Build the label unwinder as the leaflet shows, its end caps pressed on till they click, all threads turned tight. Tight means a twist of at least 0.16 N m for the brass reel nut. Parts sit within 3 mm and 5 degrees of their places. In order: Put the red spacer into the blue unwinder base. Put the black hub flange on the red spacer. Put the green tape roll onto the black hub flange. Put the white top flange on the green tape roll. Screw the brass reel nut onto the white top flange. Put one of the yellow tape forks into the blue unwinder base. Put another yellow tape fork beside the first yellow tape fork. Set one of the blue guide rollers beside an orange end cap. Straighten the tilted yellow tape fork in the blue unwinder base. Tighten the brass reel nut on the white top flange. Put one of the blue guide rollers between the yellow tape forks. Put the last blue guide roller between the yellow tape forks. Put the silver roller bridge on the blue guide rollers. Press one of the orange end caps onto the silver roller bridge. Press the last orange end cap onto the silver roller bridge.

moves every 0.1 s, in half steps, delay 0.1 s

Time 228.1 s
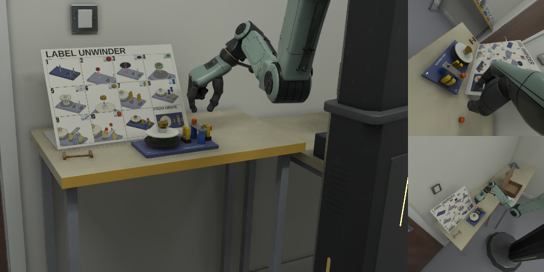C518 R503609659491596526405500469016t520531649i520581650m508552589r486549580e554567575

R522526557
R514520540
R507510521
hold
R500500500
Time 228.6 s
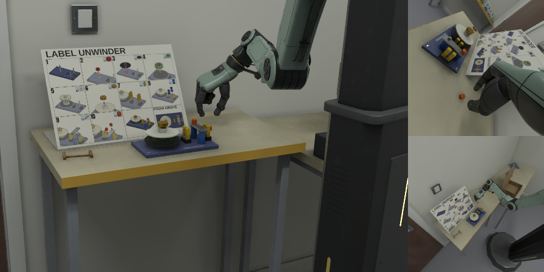C518 R508615673491596527405500469016t520531649i520581650m508552589r486549580e555562587

hold
hold
R501514496
R503528493
R502538491
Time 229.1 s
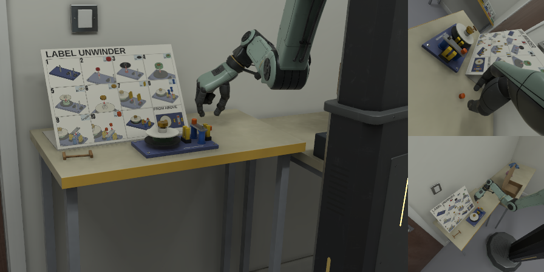C518 R509616673491596528405500469016t520531649i520581650m508552589r486549580e555563586

R503538493
R503534495
R501524498
R500512498
hold
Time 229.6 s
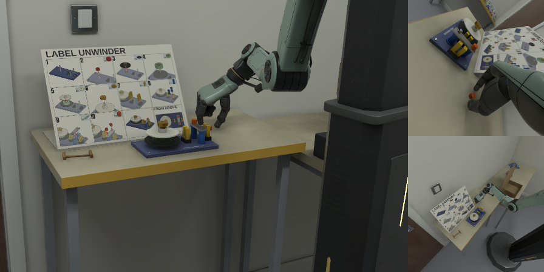C518 R509626671491596528405500469016t520531649i520581650m508552589r486549580e555563585

R500500500
hold
Rt500501500i500498500
Rt500505500i500495500
hold
Rt500505500i501495500
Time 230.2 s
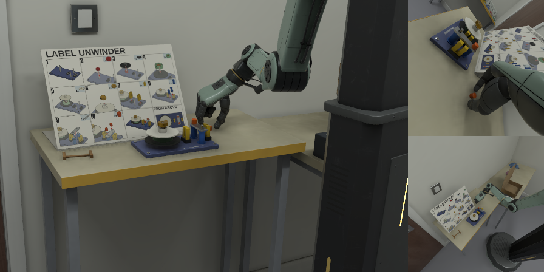C518 R509626671491596528405500469012t520534649i520579650m508552589r486549580e555563585

Rt500504500i501495500
Rt500504500i501495500
Rt500504500i501494500
Rt499504500i500494500
Rt499500500i500498500
